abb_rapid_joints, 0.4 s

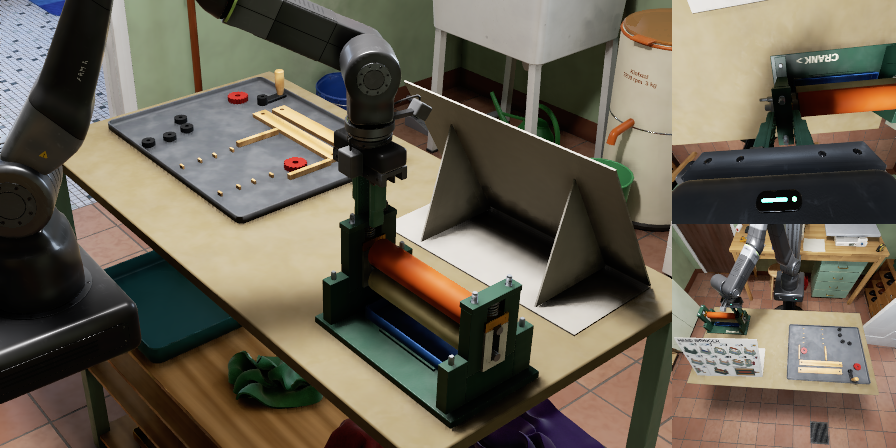R joints 30 35 81 0 64 -31, 467 -310 172, 0 0 -100, 2 -100 0, 23. Torso joints 499. Base. Camera -288 -1275 890, 50 70 -51, 81 -59 -1
MoveAbsJ [29.9,34.9,81.4,-0.2,63.7,-31.0], vmax, fine, tool0;
g_MoveTo 23.2;
Set_torso [498.9];
Set_base [0.0,0.0,0.0];

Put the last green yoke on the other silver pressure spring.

MoveAbsJ [29.9,34.9,81.3,-0.2,63.8,-31.0], vmax, fine, tool0;
g_MoveTo 38.2;
Set_base [0.0,0.1,0.0];
